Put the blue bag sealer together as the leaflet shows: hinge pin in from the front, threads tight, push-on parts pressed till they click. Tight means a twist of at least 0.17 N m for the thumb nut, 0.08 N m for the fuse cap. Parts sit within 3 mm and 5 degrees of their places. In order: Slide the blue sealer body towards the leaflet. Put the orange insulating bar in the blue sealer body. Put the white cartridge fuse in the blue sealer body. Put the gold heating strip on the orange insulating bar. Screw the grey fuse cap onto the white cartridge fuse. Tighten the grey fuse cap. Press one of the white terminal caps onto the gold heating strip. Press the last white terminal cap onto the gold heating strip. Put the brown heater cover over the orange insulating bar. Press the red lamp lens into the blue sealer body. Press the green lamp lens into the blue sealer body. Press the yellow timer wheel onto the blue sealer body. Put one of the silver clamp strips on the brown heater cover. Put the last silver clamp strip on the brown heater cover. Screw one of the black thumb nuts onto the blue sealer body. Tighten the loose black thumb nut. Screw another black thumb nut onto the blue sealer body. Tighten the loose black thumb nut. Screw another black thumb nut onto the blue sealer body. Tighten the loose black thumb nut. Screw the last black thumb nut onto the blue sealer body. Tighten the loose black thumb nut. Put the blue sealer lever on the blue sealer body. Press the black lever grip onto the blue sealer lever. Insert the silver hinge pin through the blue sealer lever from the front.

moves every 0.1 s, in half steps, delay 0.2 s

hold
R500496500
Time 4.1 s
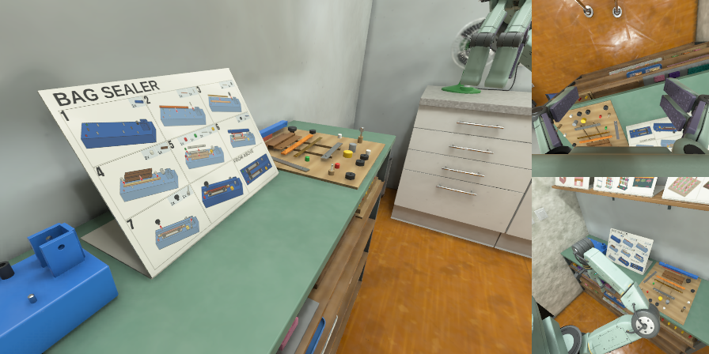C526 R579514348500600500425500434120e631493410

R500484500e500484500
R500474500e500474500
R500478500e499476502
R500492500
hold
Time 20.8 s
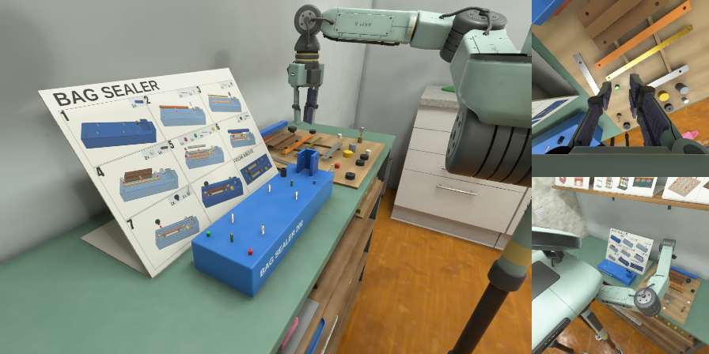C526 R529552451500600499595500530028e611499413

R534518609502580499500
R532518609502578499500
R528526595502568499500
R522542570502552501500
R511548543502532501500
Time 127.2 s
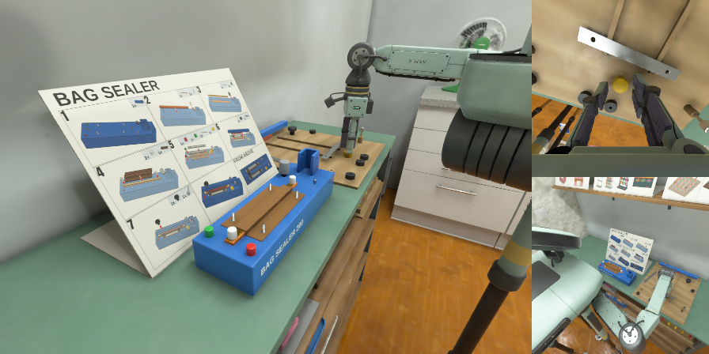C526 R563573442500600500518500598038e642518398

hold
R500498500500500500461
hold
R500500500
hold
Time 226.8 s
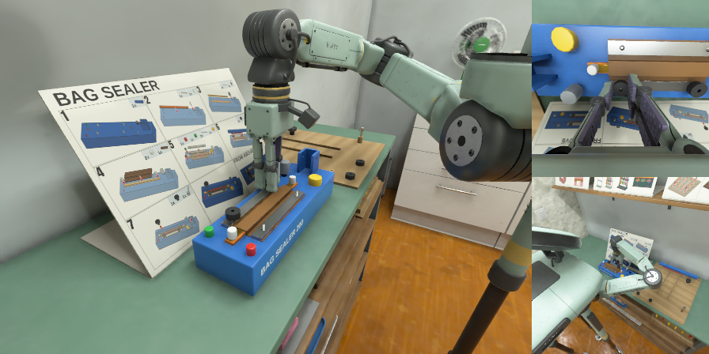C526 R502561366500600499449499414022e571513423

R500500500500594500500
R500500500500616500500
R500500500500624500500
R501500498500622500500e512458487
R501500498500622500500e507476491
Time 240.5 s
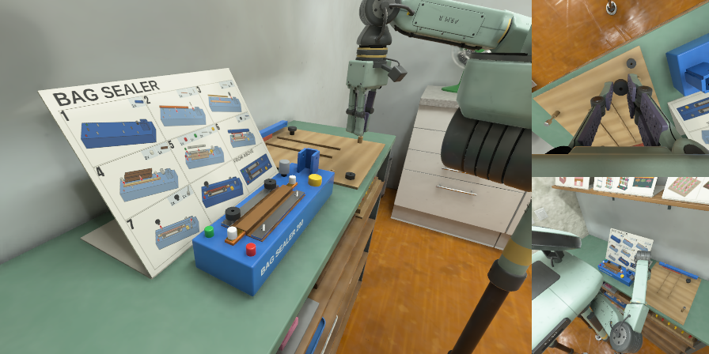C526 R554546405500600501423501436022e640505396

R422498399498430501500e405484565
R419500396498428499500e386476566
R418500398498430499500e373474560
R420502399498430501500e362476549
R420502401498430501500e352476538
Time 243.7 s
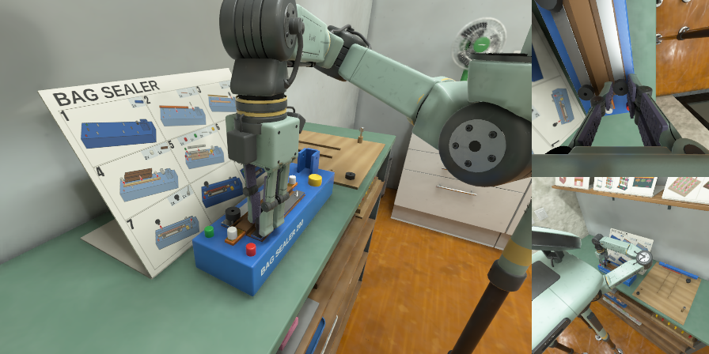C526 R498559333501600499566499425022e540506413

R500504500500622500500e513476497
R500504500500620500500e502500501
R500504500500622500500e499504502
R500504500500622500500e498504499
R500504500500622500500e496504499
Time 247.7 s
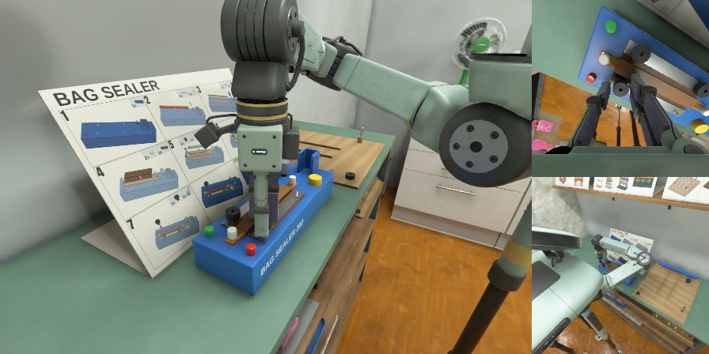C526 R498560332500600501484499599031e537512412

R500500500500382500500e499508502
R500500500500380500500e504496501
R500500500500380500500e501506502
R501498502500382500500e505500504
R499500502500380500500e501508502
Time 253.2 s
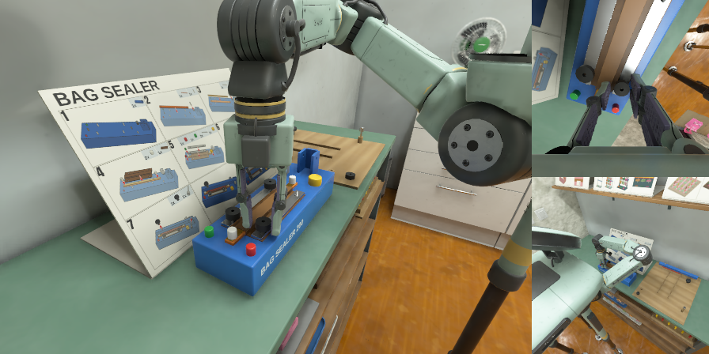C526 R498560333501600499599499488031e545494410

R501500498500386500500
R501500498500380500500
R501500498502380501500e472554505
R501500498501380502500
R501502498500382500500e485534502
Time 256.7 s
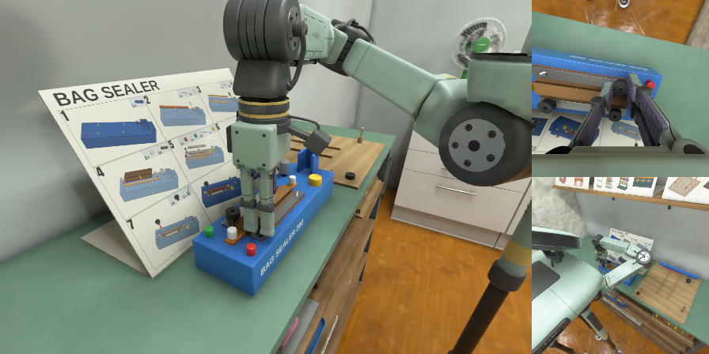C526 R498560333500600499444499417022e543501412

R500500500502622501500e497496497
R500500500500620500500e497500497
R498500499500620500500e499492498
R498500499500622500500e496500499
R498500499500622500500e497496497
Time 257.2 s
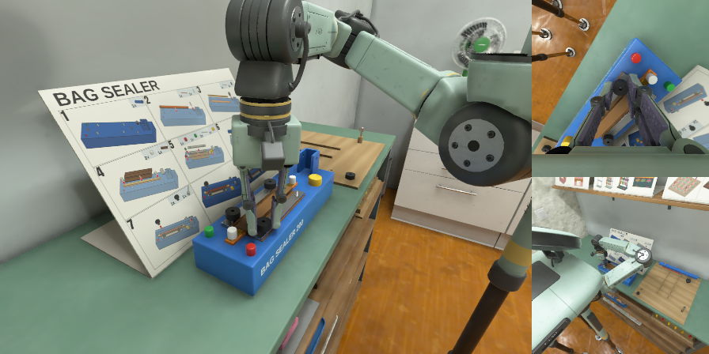C526 R498560333499600500401499512022e543500412

R498500499500620500500e496500499
R498500499500622500500e496500499
R498500501500620500500e499496498
R498500501500618500500e498502499
R498502501500620500500e501496498
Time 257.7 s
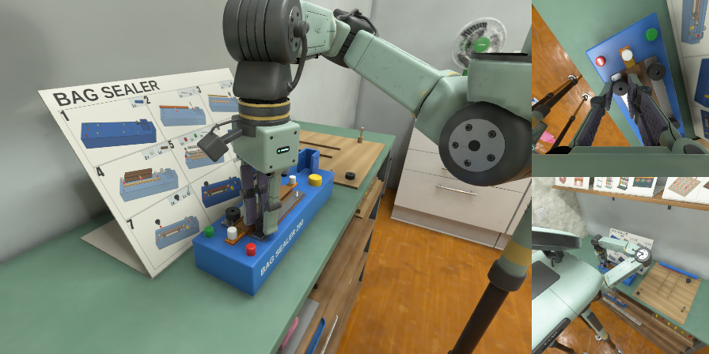C526 R498560332500600501465499594022e542500411

R498502501500622500500e498502499
R498502501500622500500e499502502
R498502501500622500500e502500501
R497502503500618500500e501506502
R497502503502620501500e504496501
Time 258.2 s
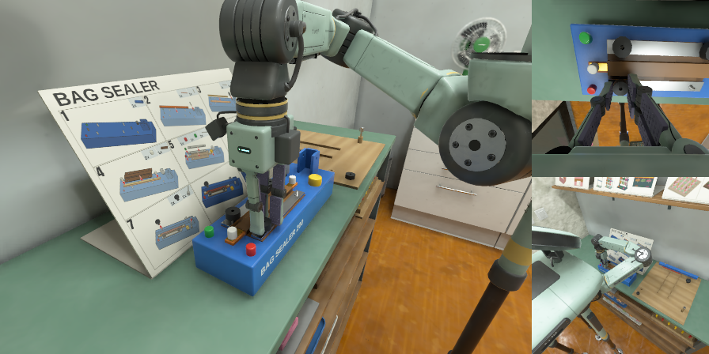C526 R498560332501600500567499574022e542500411

R497502503502620501500
R497502503502614501500
R497502503500574500500e517466492
R497502503500530500510
R497502503500506500508
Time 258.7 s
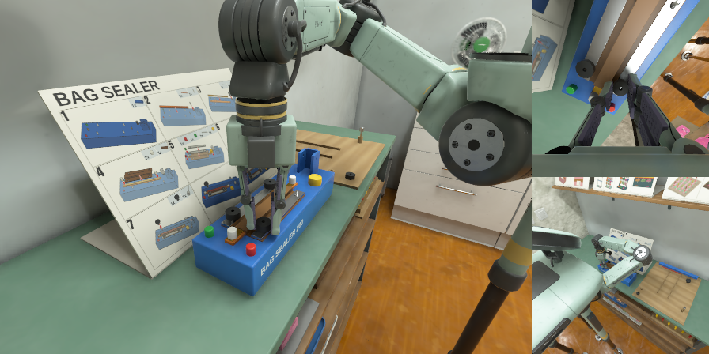C526 R498560332501600499599499488022e545493410

R499502502
R502500501
R502500501502490501500
R500500500502450501500
R501500498500406500500e478548511
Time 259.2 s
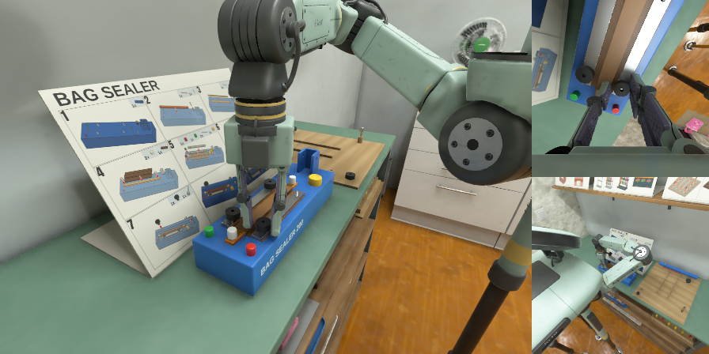C526 R498560333501600500599499488030e545493410

R501500498500386500500
R501500498500380500500
R501500498500380500500e473558507
R501500498500382500500
R500502500500380500500
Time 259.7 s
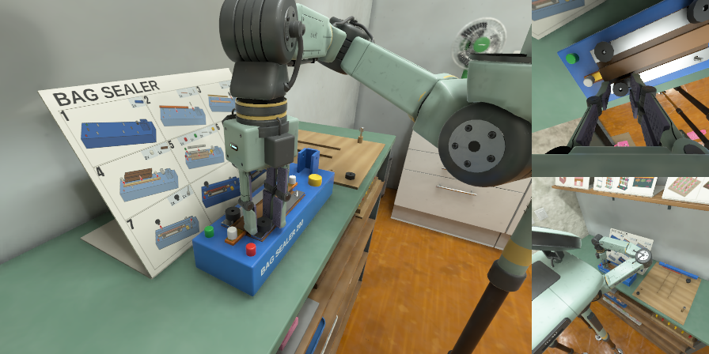C526 R498560333500600500566499575030e539507412

R500502500502382501500e494512500
R502500501502380501500e496506499
R502498501500380500500e504496501
R500500500500380500500e501506502
R500500500500382500500e504496501
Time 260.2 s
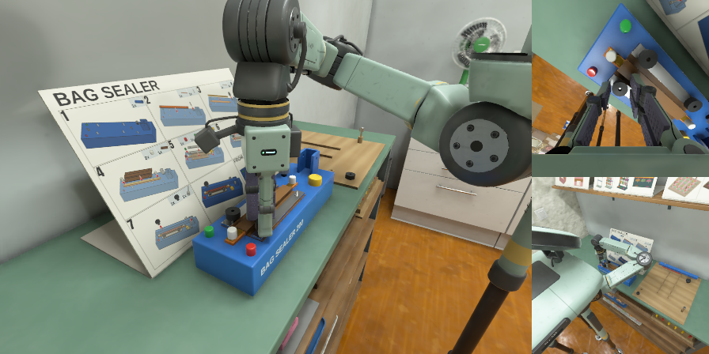C526 R498560332500600501463499593030e537513413

R502500501500382500500e501508502
R502500501500382500500e504498501
R500502500500380500500e501506502
R499500502500380500500e504500501
R499500502500380500500e501508502
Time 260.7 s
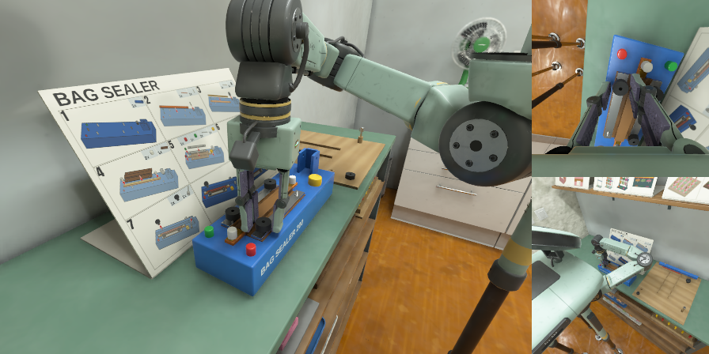C526 R498560333499600500401499511030e537513413

R499500502500378500500e504498501
R500500500500380500500e498506499
R500500500500388500500e504494501
R500500500500428500500
R499500502502470501500
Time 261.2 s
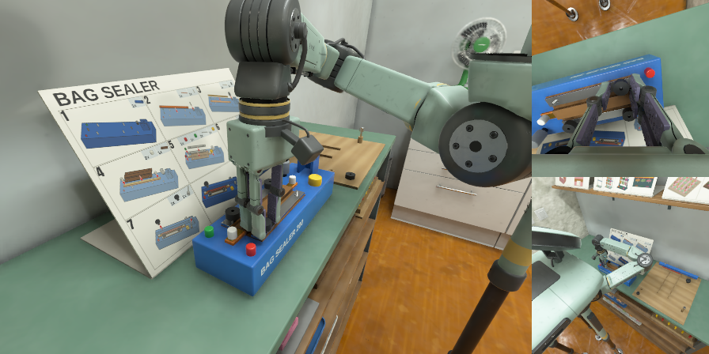C526 R498560333499600499442499418030e538514414

hold
hold
R500500500500454500500e496512501
R500500500500404500500e498504499
R498500499500382500500e496506499
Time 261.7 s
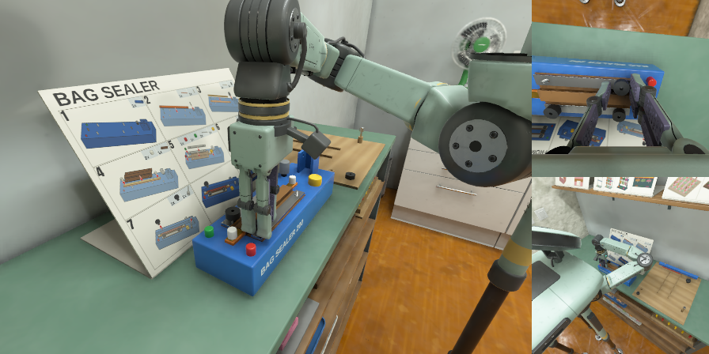C526 R498560333499600499464499407030e538514413

R498500499500388500486e502494501
R500500500500428500500
R500500500500472500500e504492501
R500500500500496500500
hold
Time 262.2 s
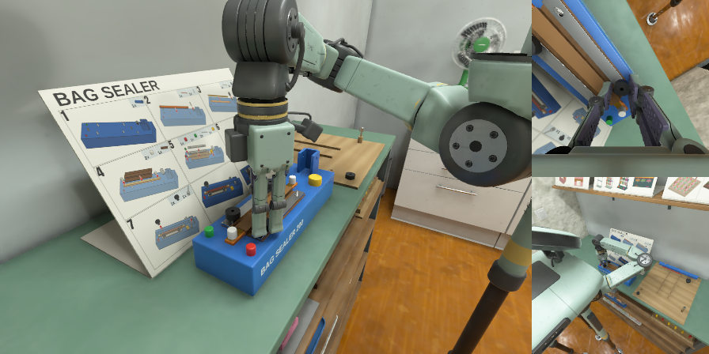C526 R498560333500600499538499407023e538514413

hold
R499500502500510500493
R499500502500550500500
R499500502500592500504
R499500502500618500500
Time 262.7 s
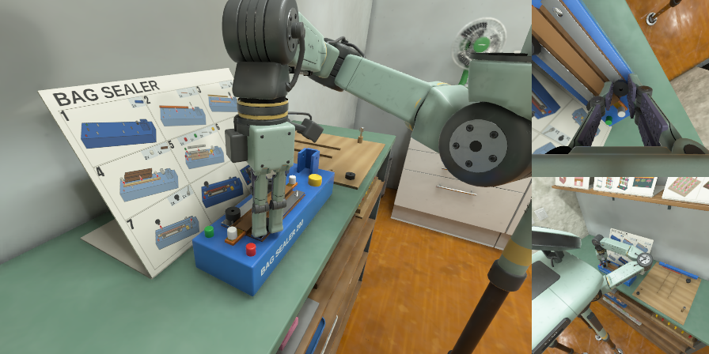C526 R498560333500600499526499403022e538512413

R499500502500624500500
R500500500500622500500e519454493
R500500500500622500500e510472494
R500500500500622500500e501494498
R498500499500622500500e501492498
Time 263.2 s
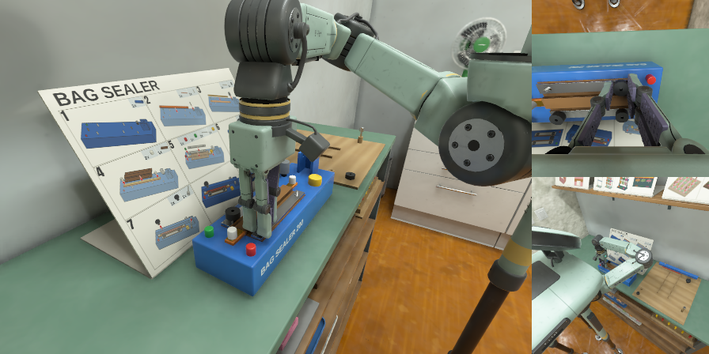C526 R498560333499600499427499432022e543501412

R498500499500618500500e496500499
R498500499500618500500e497498497
R498500501500618500500e497498497
R498500501500622500500e498500499
R498500501500620500500e499496498
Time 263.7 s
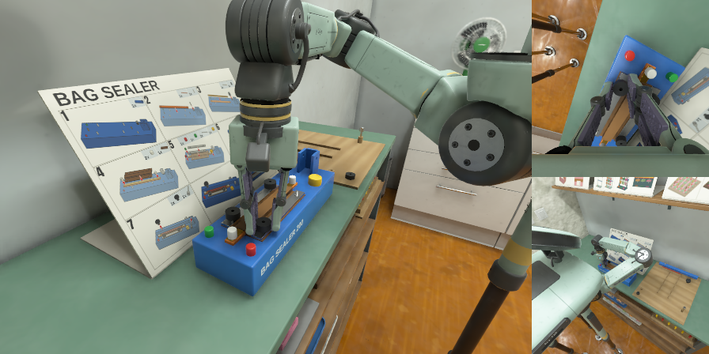C526 R498560332499600500406499534022e543500412

R496500501500622500500e494502498
R496500501500620500500e497496497
R496500501500622500500e496502499
R497500503500622500500e500502500
R499500502500622500500e501498498
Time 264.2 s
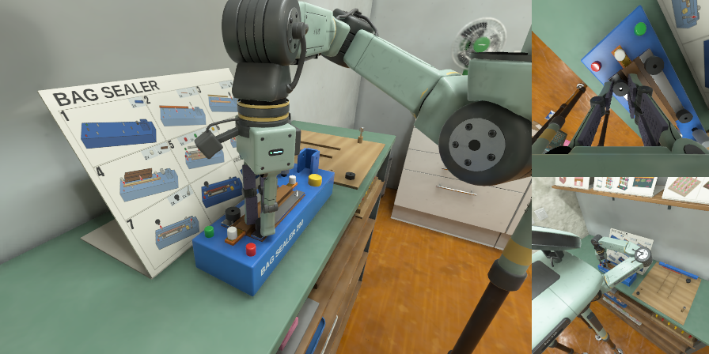C526 R498560332500600501485499599023e542500411

R499500502502622501500e498502499
R499500502502624501500e501496498
R500502500500620500490e500500500
R497502503500622500500e508488500
R497502503500620500500
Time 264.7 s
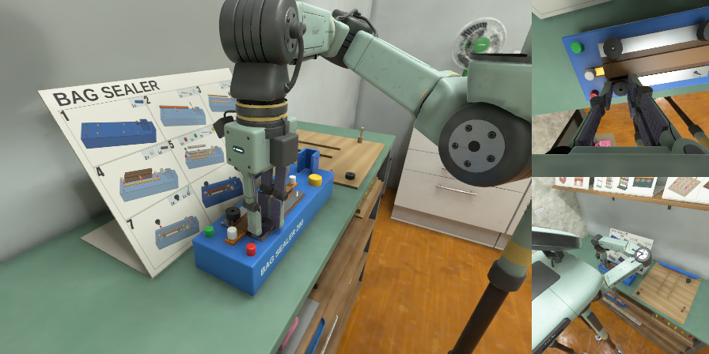C526 R498560332501600501582499558023e542500411

R498500501500614500500e511480497
R498500499500576500500e501504502
R496500499500532500510
R498500499500506500508
hold
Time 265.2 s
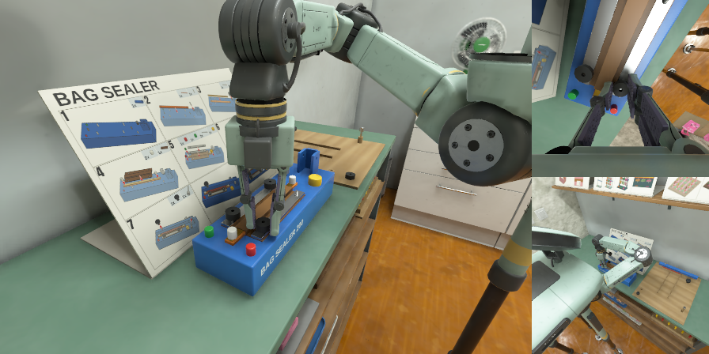C526 R498560333501600500599499486023e543498411

hold
R500500500500492500500
R500500500500452500500
R500500500500408500500e479544509
R501502498500388500500
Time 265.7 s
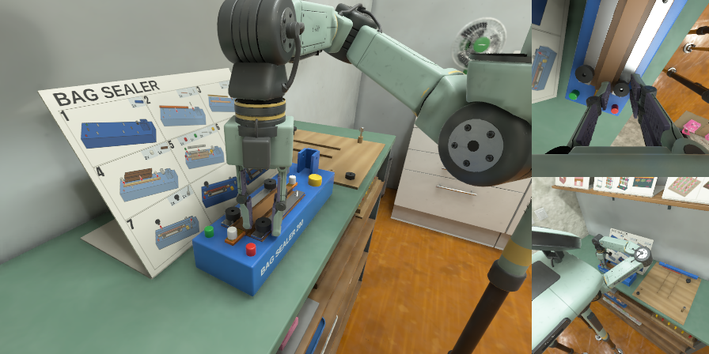C526 R498560333501600500600499500031e543499411

R501502498499382502500
R501500498500382500500e476554504
R500500500502382501500e481540501
R500500500502380501500e492514500
R502500501500384500500e498504499
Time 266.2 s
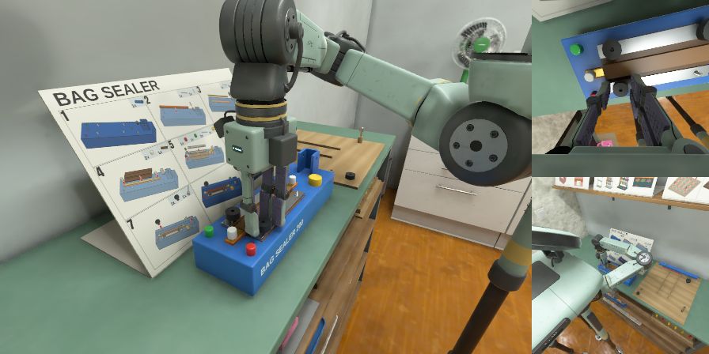C526 R498560333501600500550499587031e537513413

R502500501500382500500e502500501
R500502500500384500500e501504502
R500500500500380500500e504496501
R502500499500382500500
R502500501500382500500e504498501
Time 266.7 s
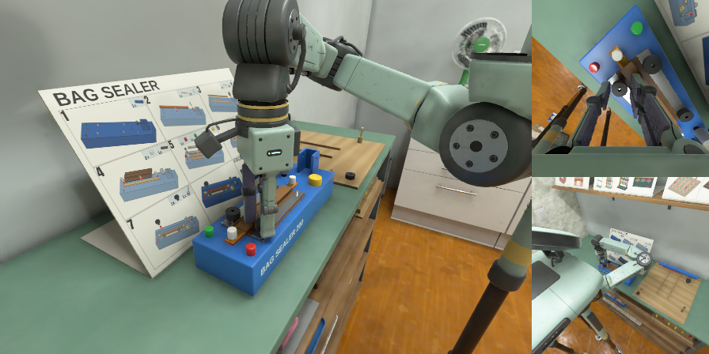C526 R498561333500600501448499585031e537513413

R500500500500384500500
R499500502500384500500e506496502
R500500500500384500500e501506502
R499500502500380500500e506494502
R500500500500380500500e499508502
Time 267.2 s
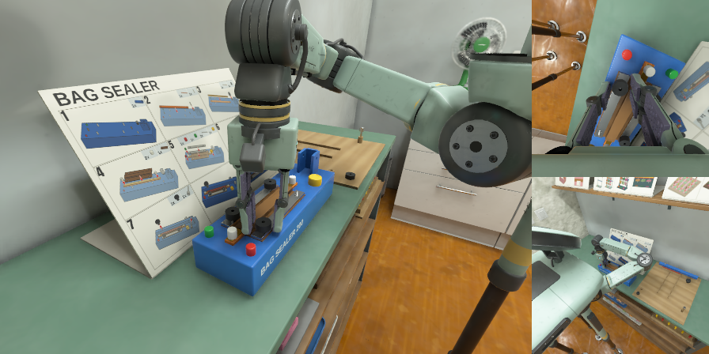C526 R498560333499600500400499496031e537514413

R499500502500382500500e506494502
R500500500500380500500e498506499
R499500502500382500500e504496501
R500500500500392500469
R499500502500432500500
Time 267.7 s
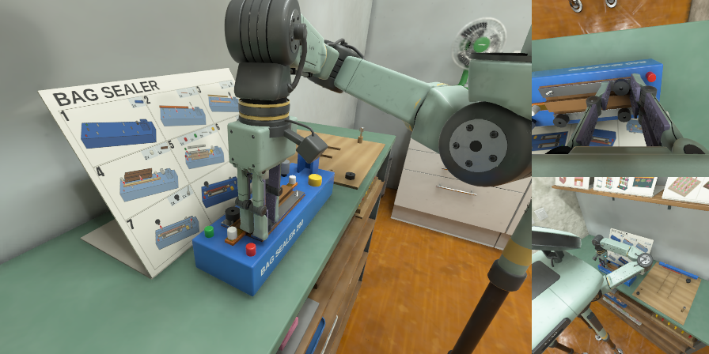C526 R498561333499600499457499410031e538514414

R500500500500474500500e498504499
hold
hold
R499500502500500500500
hold
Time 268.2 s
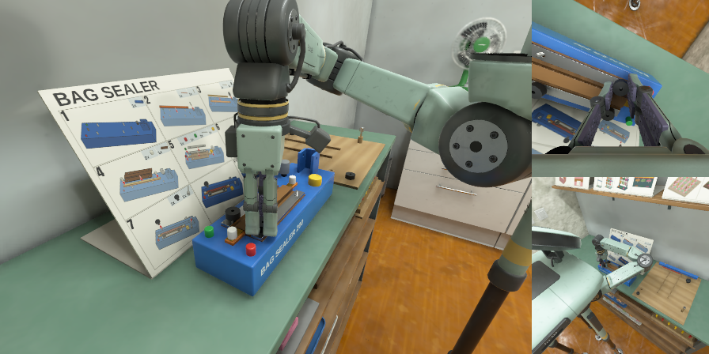C526 R498561333500600499486499401023e537516413

hold
R499500502500508500500
R501500502500550500500
R501500502500596500500
R499500502502618501500
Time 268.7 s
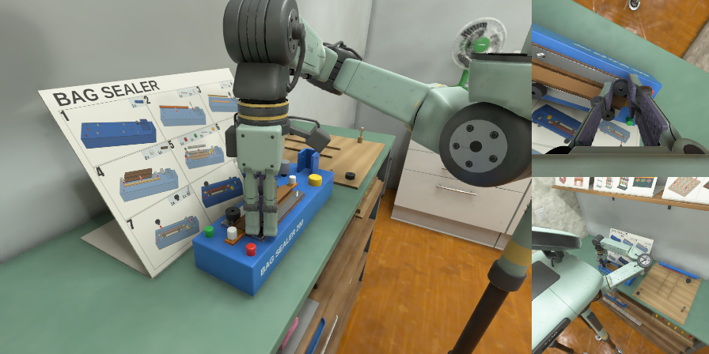C526 R498561333500600498474498404022e538514414

R498500501502626501500
R499500502500626500500
R500500500500624500500e514460494
R498500501500624500500e508476494
R498500501500622500500e499496498
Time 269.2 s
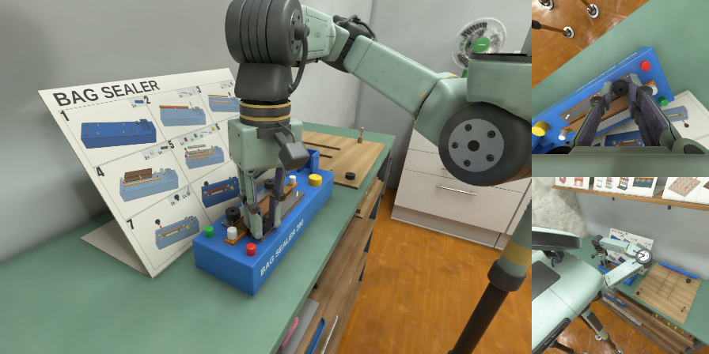C526 R498561332499600500403499477023e542501412

R499500502500626500500e496506501
R498500501499626502500e497502497
R498500501502624501500e496504501
R499500502502624501500e501492498
R498500501500626500500e501494498
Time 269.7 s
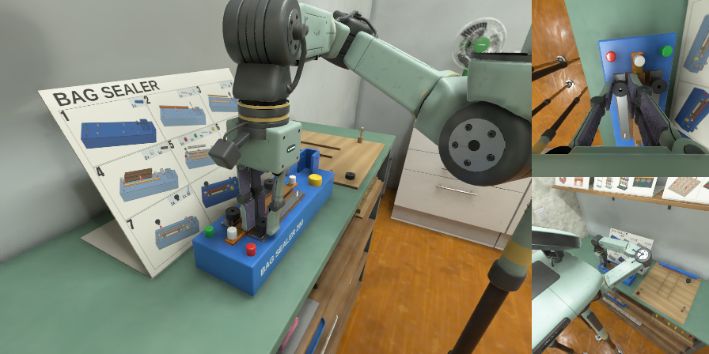C526 R498561332500600501434499575023e542501411

R495500503500624500500e504490499
R497500503502622501500e498500499
R499500502502624501500e500498500
R499502502502622501500e502496501
R497502503500624500500e500502500
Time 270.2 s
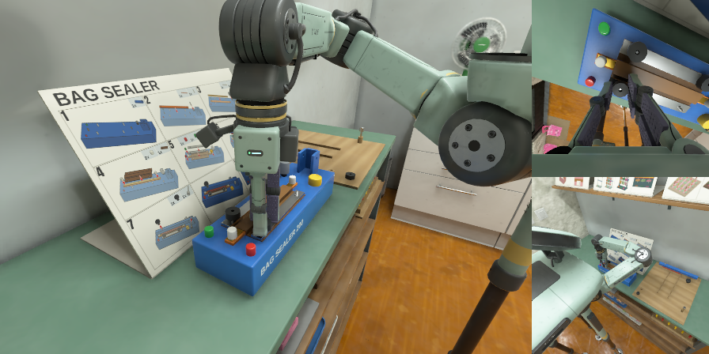C526 R498561332501600501538499593023e541501411

R499502504500624500500e504496499
R499502502500616500500
R498500499502574501500e510474494
hold
R498500499500506500500
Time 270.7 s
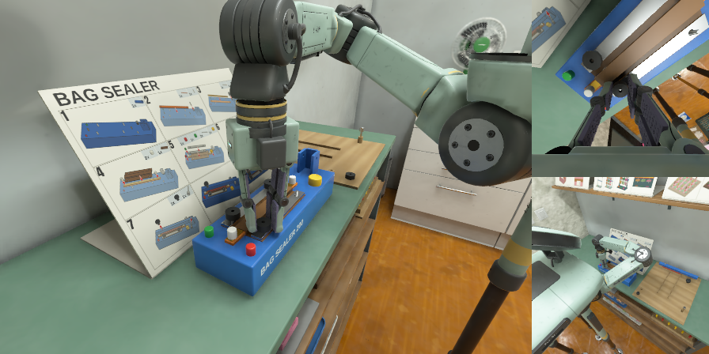C526 R498561333501600500598499521023e544497411

hold
hold
R498500499500530500500e498504501
R498500499500554500500e495510503
R498500499500544500500
hold
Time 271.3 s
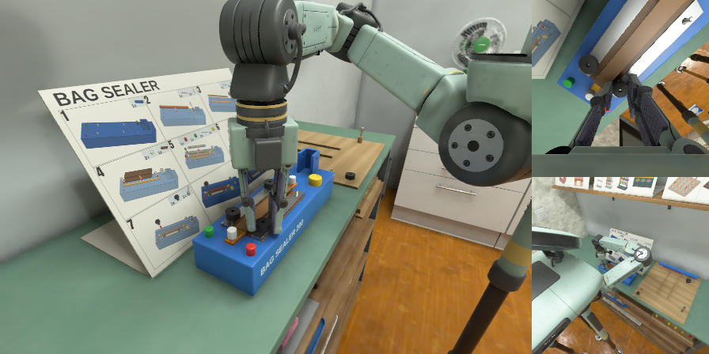C526 R498561333501600500600499506023e543498411

hold
hold
R496500499500502500510
R496500499500502500508
hold
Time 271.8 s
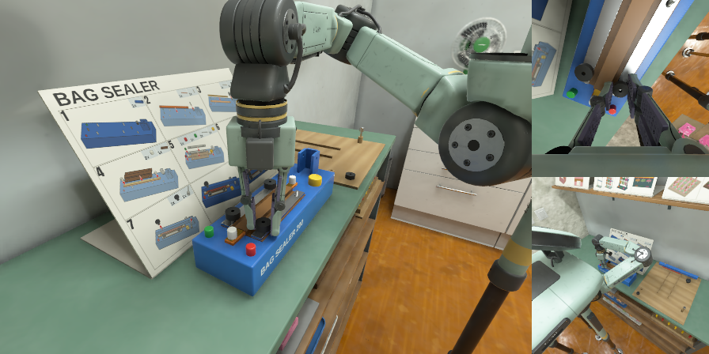C526 R498561333501600500600499493023e543498411

R500502500
R500502500500478500500
R500502500500442500500
R501502498500414500500e479544507
R501502498500406500500
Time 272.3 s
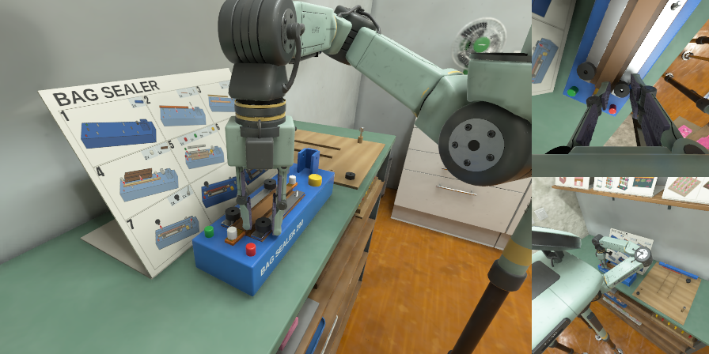C526 R498561333501600500599499511031e542500411

R501502498500404500500
R501502498500402500500
R501502498501426498469e483534501
R501502498501464498500
R500500500500490500500
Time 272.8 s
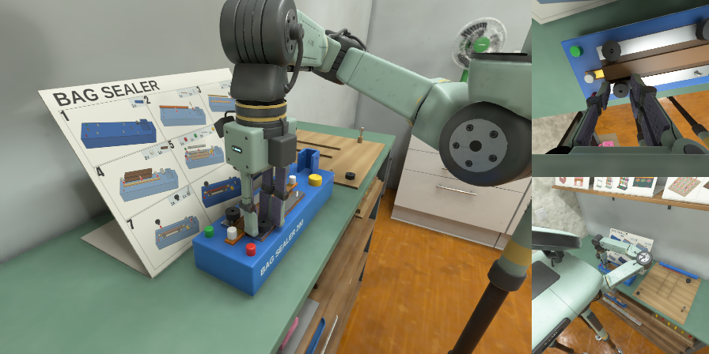C526 R498561333501600501560499580030e537511413

R500500500
hold
hold
hold
hold
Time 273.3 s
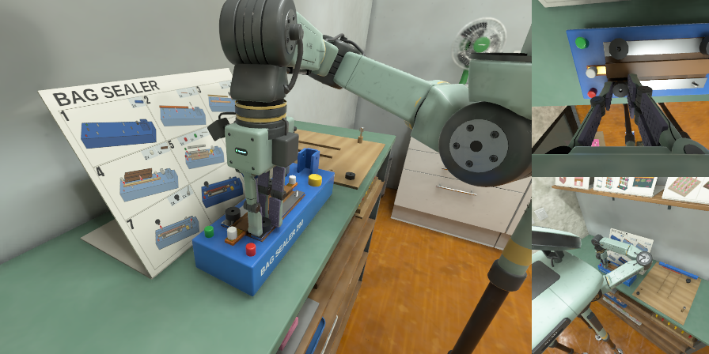C526 R498561333501600501556499583022e537512413

R500500500500524500500
R500500500500566500500
R499500502500598500500e518460497
R499500502500614500500
R498500501500592500500
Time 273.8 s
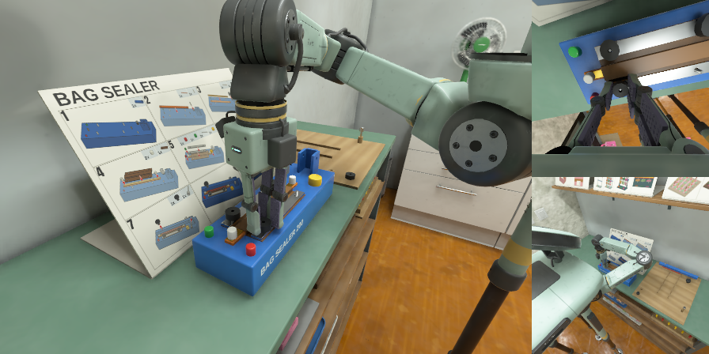C526 R498561333501600501583499556022e539507412

R498500499500550500500
hold
hold
R498500501500532500500
R498500501500556500500e509480496
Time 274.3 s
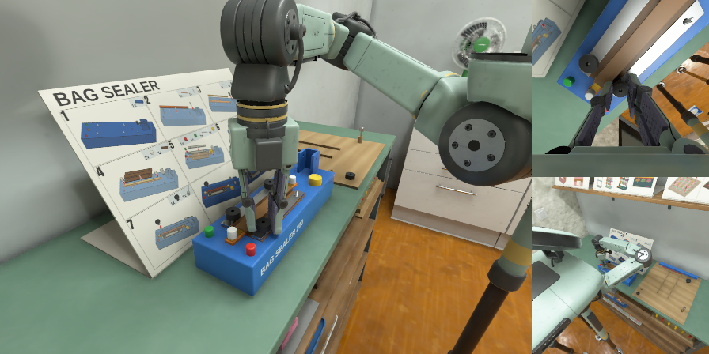C526 R498561333501600500598499519022e542502412

R496500501500546500500
R496500501500520500500
hold
hold
R496500501498504499510
